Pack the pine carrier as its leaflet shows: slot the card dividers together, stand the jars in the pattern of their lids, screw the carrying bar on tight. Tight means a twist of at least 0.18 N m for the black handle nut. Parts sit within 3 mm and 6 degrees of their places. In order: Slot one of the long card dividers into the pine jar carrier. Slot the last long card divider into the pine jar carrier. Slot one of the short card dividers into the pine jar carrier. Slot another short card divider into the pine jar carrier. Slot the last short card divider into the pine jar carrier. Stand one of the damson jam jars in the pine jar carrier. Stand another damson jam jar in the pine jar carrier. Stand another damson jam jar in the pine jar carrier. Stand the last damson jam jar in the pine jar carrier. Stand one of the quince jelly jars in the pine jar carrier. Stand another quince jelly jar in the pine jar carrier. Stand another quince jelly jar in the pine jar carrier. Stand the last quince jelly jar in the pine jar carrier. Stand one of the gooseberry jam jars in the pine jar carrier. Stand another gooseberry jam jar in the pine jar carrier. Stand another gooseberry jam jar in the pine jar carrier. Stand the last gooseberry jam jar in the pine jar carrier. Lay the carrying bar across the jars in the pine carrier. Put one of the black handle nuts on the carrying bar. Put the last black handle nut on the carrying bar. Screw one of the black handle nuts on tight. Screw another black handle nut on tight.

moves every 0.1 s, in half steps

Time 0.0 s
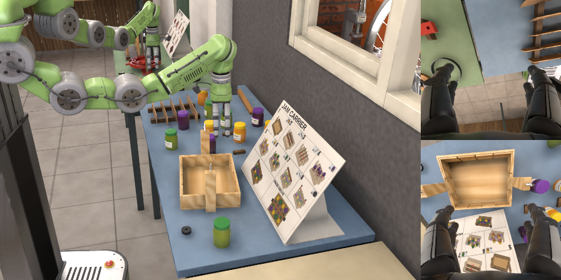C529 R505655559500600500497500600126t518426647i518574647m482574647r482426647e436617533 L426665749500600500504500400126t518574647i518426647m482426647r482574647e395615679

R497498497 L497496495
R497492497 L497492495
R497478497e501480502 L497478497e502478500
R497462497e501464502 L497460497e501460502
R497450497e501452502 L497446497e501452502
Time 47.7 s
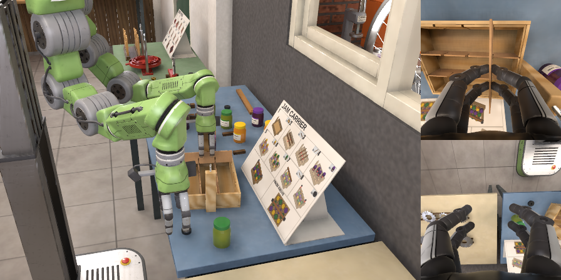C529 R477651434500600500476500597066t518459647i518541647m482541647r482459647e426612487 L493685563501600492493508599000t519505646i518493646m482493646r482505646e420636593

hold
hold
hold
L497502501502500496500t500476485i500536473m500536476
L497508501503500495500
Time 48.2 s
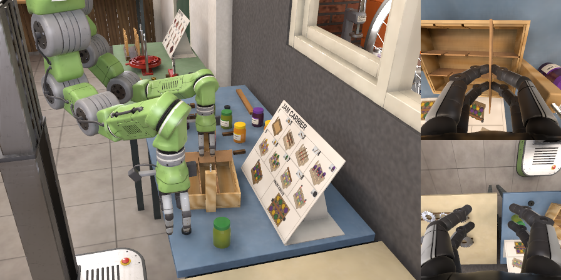C529 R477651434500600500476500597066t518459647i518541647m482541647r482459647e426612487 L493686563502600493493507599000t519505646i518493646m482493646r482505646e420636593

L497512501
L497510501501500498500
L497506501
L497504501
hold
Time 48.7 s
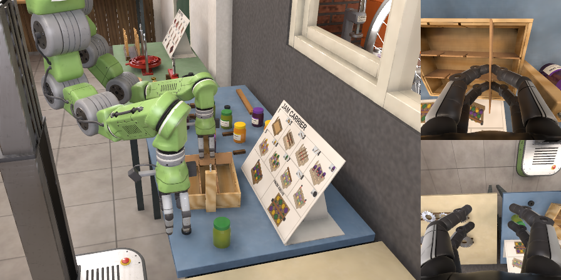C529 R477651434500600500476500597066t518459647i518541647m482541647r482459647e426612487 L493688563503600494493507600000t519505646i518493646m482493646r482505646e419636593

L497500501
L497504501
L497508501
hold
L499502502
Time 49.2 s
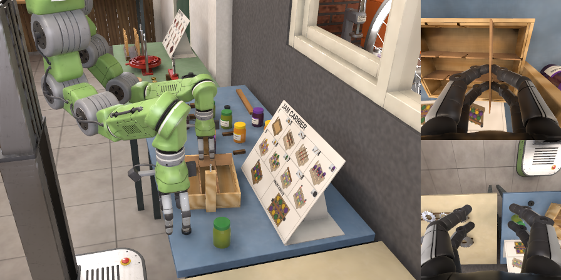C529 R477651434500600500476500597066t518459647i518541647m482541647r482459647e426612487 L493689563503600494493507600000t519505646i518493646m482493646r482505646e419637593

hold
hold
L499512502
L499526502
L497536501
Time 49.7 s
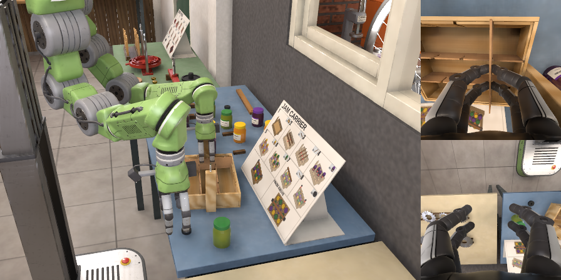C529 R477651434500600500476500597066t518459647i518541647m482541647r482459647e426612487 L493693563503600494493507600000t519505646i518493646m482493646r482505646e419637593

L497538501
L497532501
L497522501
L496510503
hold
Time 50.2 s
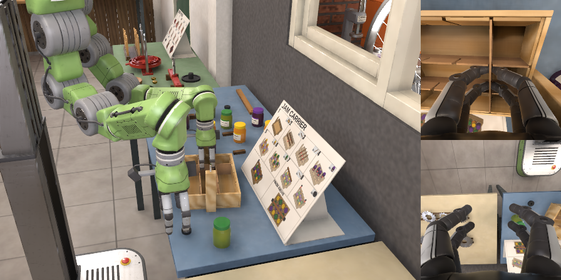C529 R477651434500600500476500597066t518459647i518541647m482541647r482459647e426612487 L493699563503600493493507600000t519505646i518493645m482493646r482506646e419638593

hold
hold
L495510502
L495512502
hold
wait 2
